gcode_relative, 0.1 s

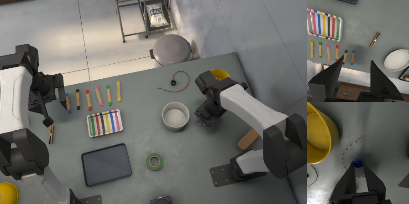R 299 -286 836, -1 -2 -100, -88 -48 2, 23. L 396 294 927, 0 -4 -100, -3 100 -4, 75. Camera 24 20 1757, 36 -8 -93, -22 -98 -1

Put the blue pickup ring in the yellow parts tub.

T1 G91 G1 X0.6 Y0.0 Z17.0 A0.3 B-0.8 C-8.7 S12.7
